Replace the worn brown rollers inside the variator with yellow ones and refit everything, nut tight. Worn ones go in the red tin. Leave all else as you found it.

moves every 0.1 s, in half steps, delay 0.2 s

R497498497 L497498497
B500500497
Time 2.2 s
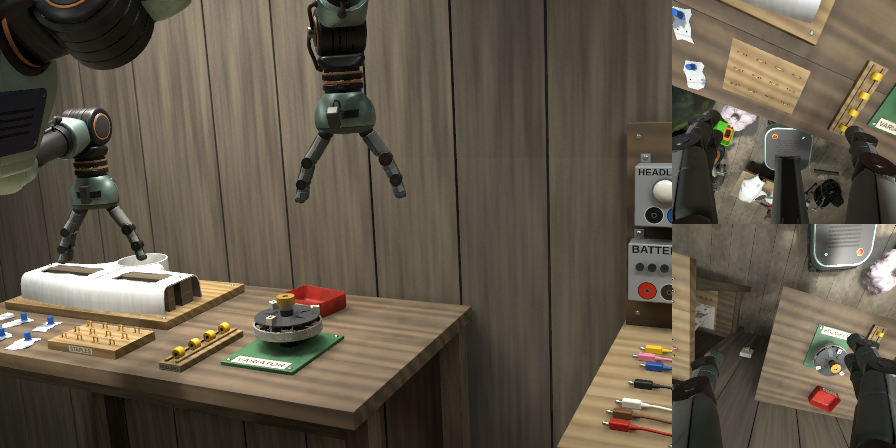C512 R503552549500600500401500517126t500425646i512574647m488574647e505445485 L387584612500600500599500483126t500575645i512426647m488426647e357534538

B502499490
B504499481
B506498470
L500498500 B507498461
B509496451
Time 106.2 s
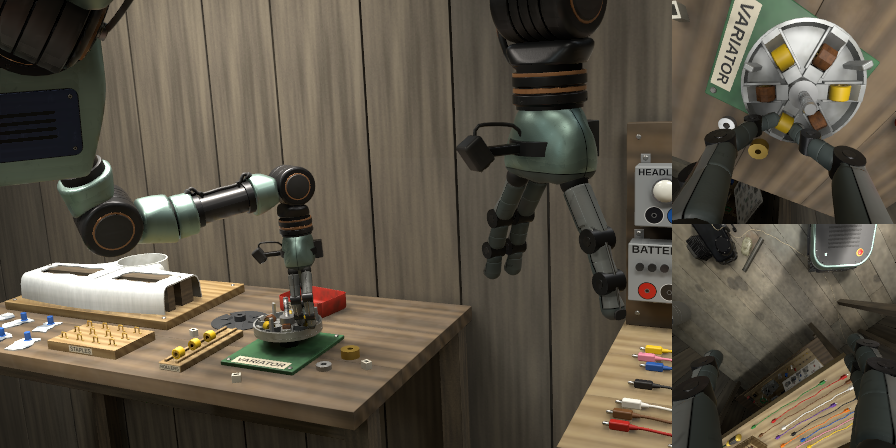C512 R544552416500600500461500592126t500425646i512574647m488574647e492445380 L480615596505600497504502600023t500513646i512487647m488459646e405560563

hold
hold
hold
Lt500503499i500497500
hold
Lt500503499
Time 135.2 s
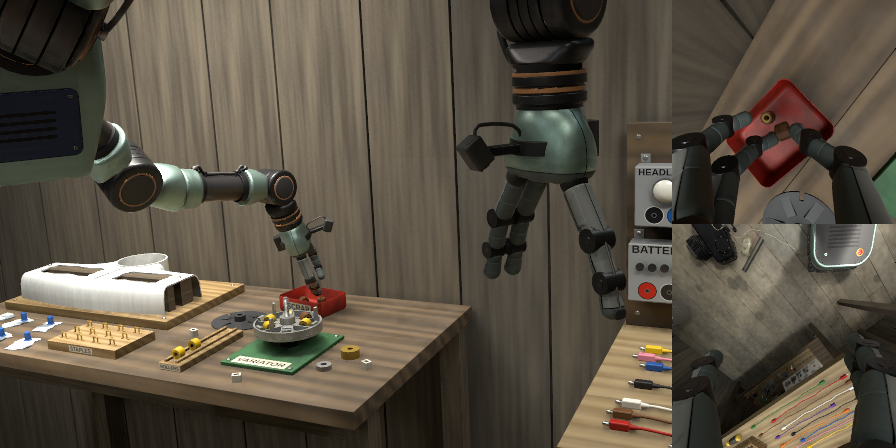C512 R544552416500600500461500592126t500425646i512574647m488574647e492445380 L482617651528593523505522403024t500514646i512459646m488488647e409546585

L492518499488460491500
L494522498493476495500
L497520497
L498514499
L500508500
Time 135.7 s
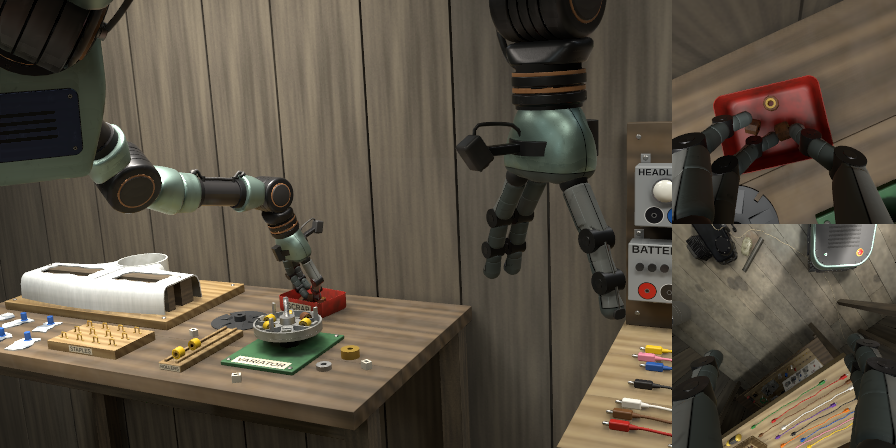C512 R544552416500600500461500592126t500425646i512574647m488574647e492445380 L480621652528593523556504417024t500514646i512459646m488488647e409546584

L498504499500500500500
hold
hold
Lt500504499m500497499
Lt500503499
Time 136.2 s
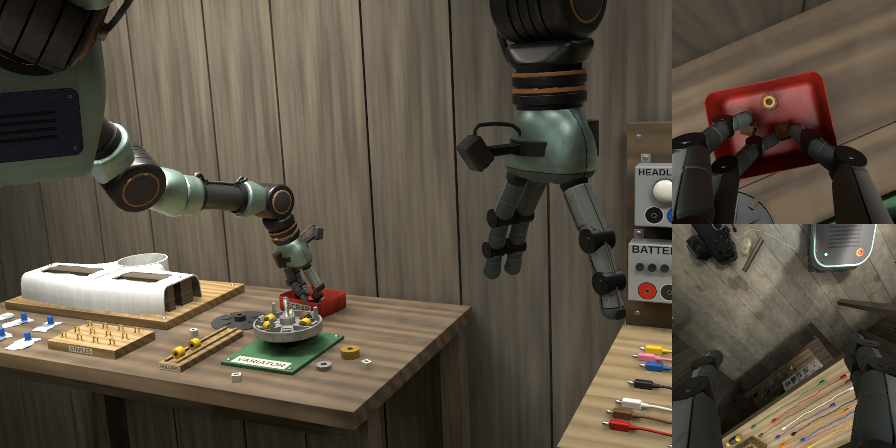C512 R544552416500600500461500592126t500425646i512574647m488574647e492445380 L480624652528593523558503419024t500514646i512459646m488488647e411546584

Lt500503499
Lt500505500m500495500
Lt500503500m500497500
hold
hold
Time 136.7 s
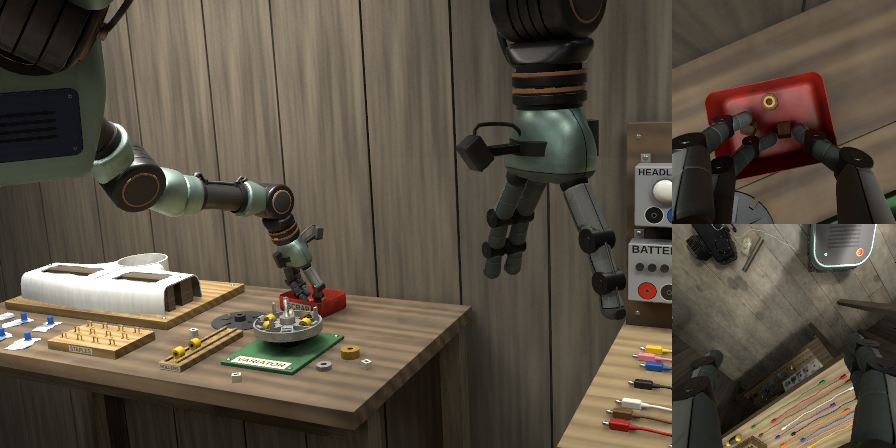C512 R544552416500600500461500592126t500425646i512574647m488574647e492445380 L480624652528593523558503418028t500517645i512459646m488485646e411546584

Lt500499500
hold
hold
L498494499
L498488499
L498478499
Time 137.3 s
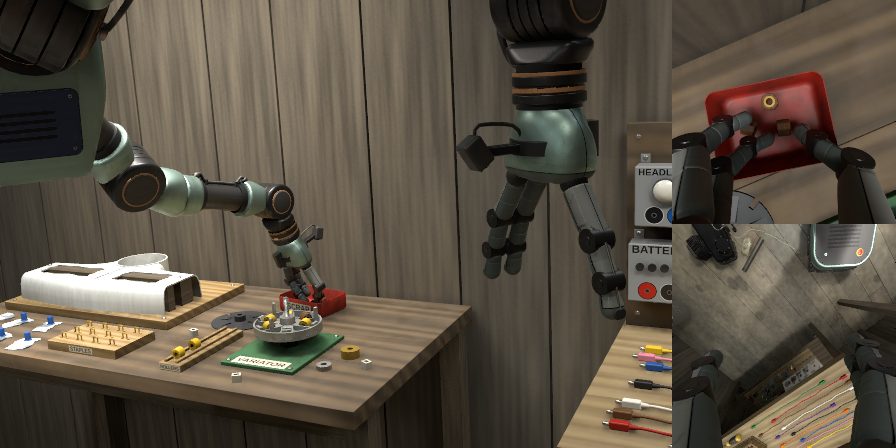C512 R544552416500600500461500592126t500425646i512574647m488574647e492445380 L480624652528593523558503418031t500519645i512459646m488483646e411546584

L496472499
L493466495500504500500
L486466486500510504500
L471470469503522510500
L457476455505534515500
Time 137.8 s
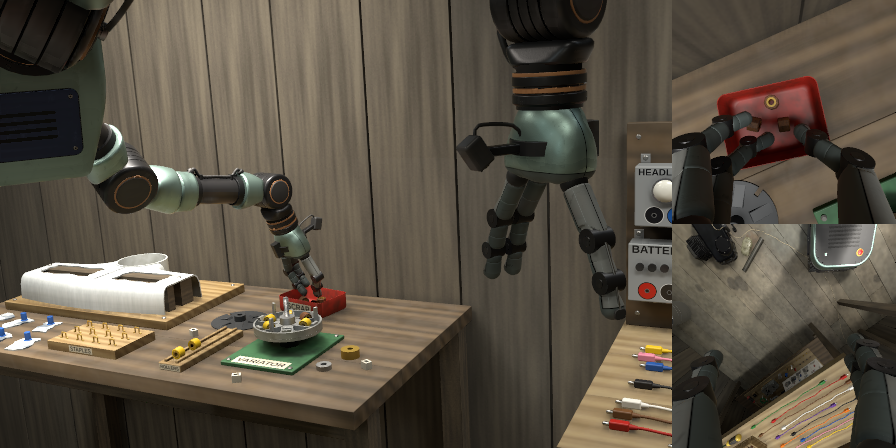C512 R544552416500600500461500592126t500425646i512574647m488574647e492445380 L480618651528593522556503417031t500519645i512459646m488483646e407546585

L441484438503546519500
L428488427505558521500
L424492421504564523500
L421494417502566522500
L424494421498566521500
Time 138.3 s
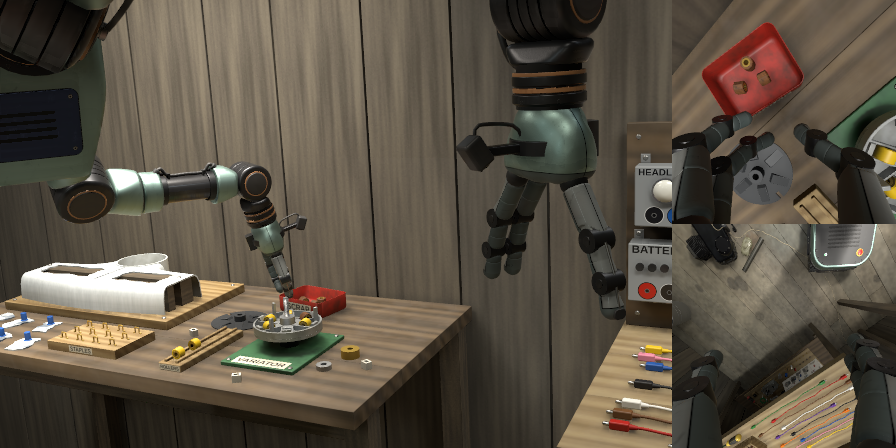C512 R544552416500600500461500592126t500425646i512574647m488574647e492445380 L468614639522596518526512404031t500519645i512459646m488483646e389549584

L421494417498568521500
L423494418497566518500
L422494420495566517500
L422494420495566517500
L427496424494562515500
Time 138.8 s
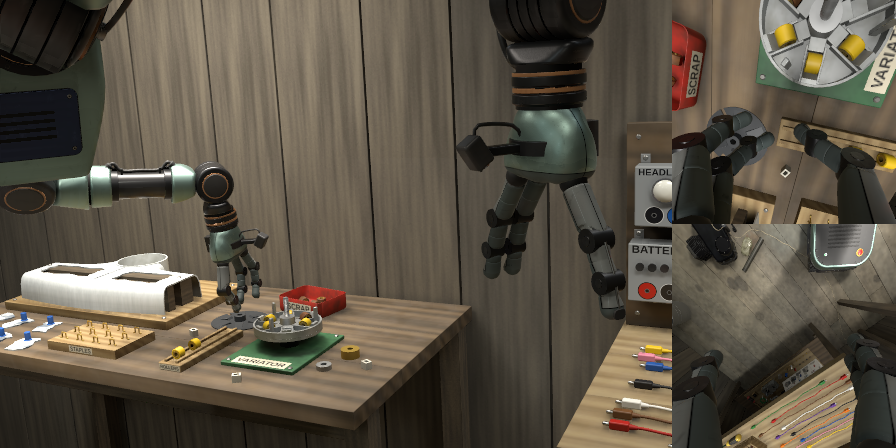C512 R544552416500600500461500592126t500425646i512574647m488574647e492445380 L445612614510599508458512410031t500519645i512459646m488483646e367543584

L439504435493554512500
L451512449494542510500
L469520469495526507500
L483522483497514503500
L492518493
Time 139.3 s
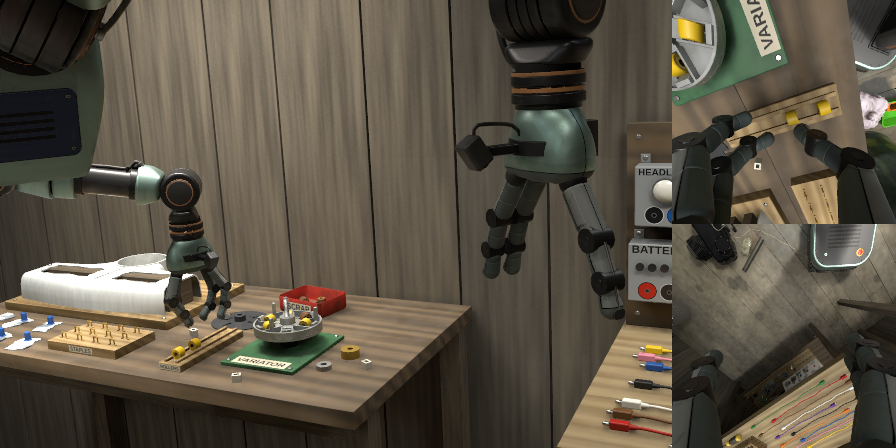C512 R544552416500600500461500592126t500425646i512574647m488574647e492445380 L430614598501600501421501439031t500519645i512459646m488483646e354535585

L496512499
L497506501
hold
hold
hold
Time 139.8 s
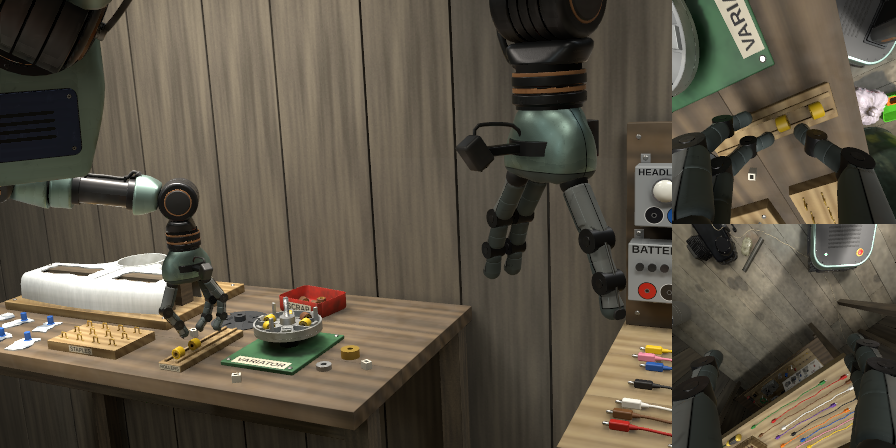C512 R544552416500600500461500592126t500425646i512574647m488574647e492445380 L428617596500600500418500442031t500519645i512459646m488483646e353538581

hold
L498504499
L497510501
L497518501
L499520502
L497518501
L498512499
hold
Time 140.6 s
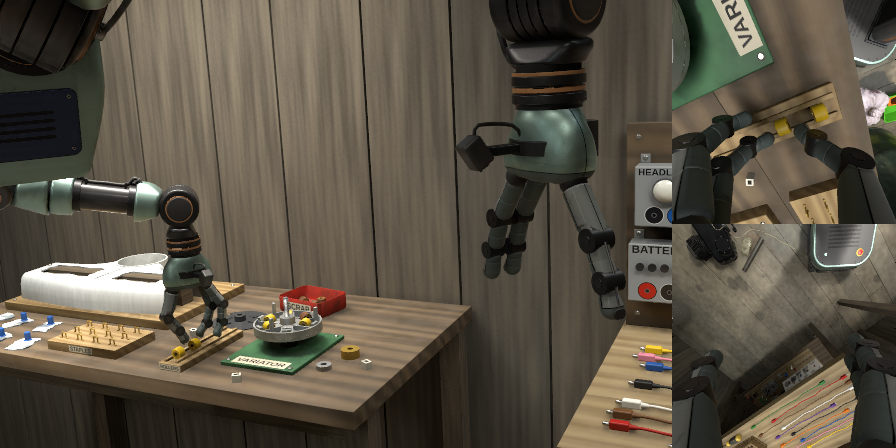C512 R544552416500600500461500592126t500425646i512574647m488574647e492445380 L428621597500600500418500442031t500519645i512459646m488483646e354541578

hold
L498498499500502500500
hold
hold
Lt500496501m500503501
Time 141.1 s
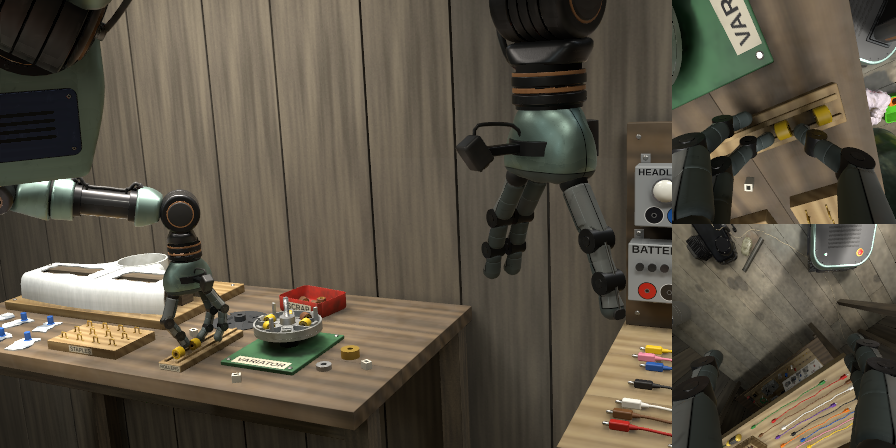C512 R544552416500600500461500592126t500425646i512574647m488574647e492445380 L428623597500600500418500443031t500519645i512459646m488483646e354542577

hold
Lt500496500
Lm500504500
Lm500504499
hold
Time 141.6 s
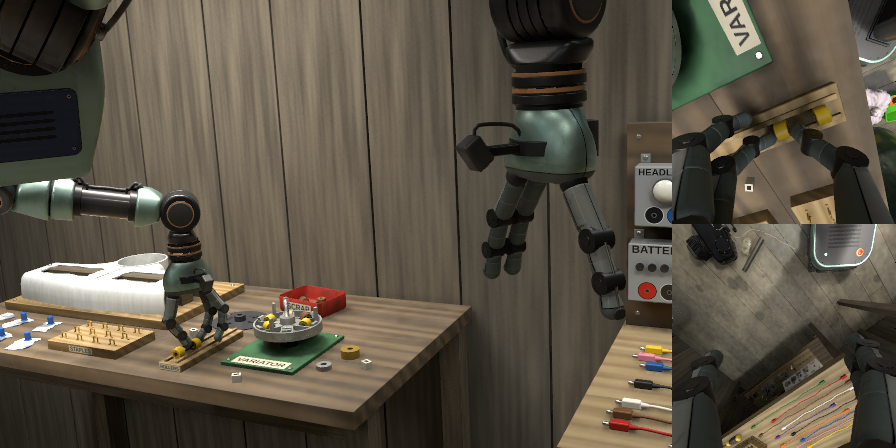C512 R544552416500600500461500592126t500425646i512574647m488574647e492445380 L428623597500600500418500443026t500515646i512459646m488485647e354542577

Lt500499500m500504499
Lt500498500m500505499
hold
Lt500496499m500505499
Lt500496498m500505498
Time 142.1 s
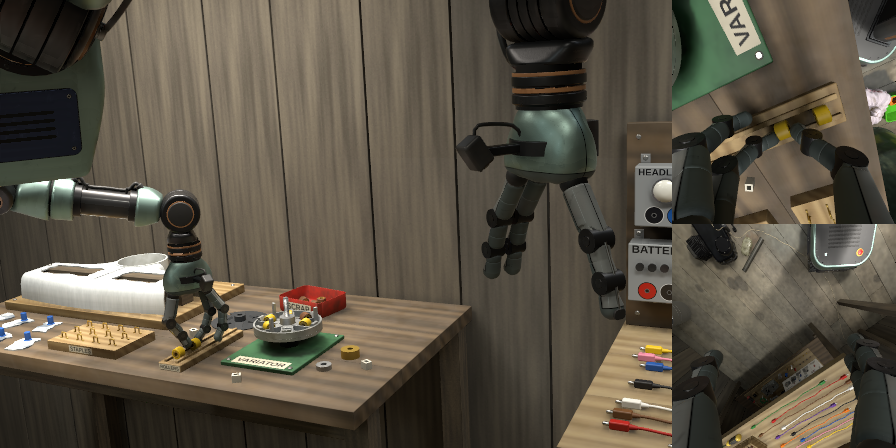C512 R544552416500600500461500592126t500425646i512574647m488574647e492445380 L428623597500600500418500443025t500515646i512459646m488488647e354542577

Lt500496498
hold
L498496499
L498490499
L500480500
